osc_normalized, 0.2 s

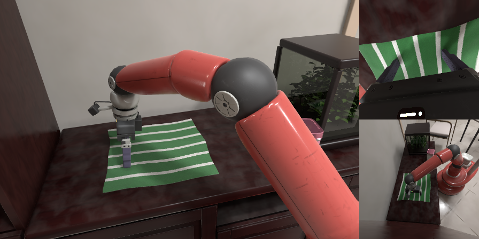R 651 -56 584, 9 9 -99, 71 -71 0, 110. Camera 188 345 1030, 48 -72 -50, -85 -53 -4

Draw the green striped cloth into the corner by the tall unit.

[0.180, 0.177, -0.001, 0.000, 0.000, 0.000, -1.00]
